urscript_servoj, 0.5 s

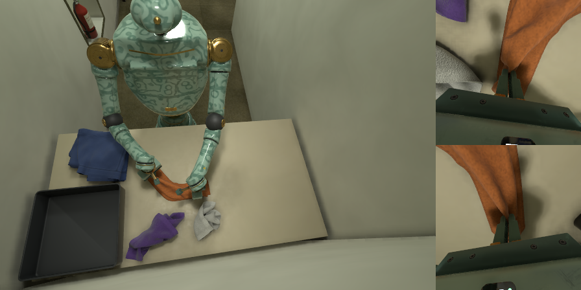R joints 30 11 -37 85 67 -125 40, 440 -123 35, -1 0 -100, 64 -77 0, 4. L joints 51 -3 -36 42 55 -101 -31, 554 95 37, 1 -1 -100, -100 -4 -1, 5. Torso joints 410. Base. Camera 807 67 1186, -40 14 -90, 13 99 10
servoj([0.5211, 0.1841, -0.6507, 1.4841, 1.1776, -2.1792, 0.6921]) # right
rq_move(245) # right
servoj([0.8986, -0.0528, -0.6221, 0.7292, 0.9648, -1.7702, -0.5360]) # left
rq_move(245) # left
set_torso([0.410])
set_base([0.000, 0.000, 0.0000])

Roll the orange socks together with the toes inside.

servoj([0.4831, 0.1869, -0.6709, 1.5071, 1.1451, -2.1487, 0.6970]) # right
rq_move(251) # right
servoj([0.8313, -0.0187, -0.6219, 0.8236, 0.9651, -1.7934, -0.5115]) # left
rq_move(251) # left
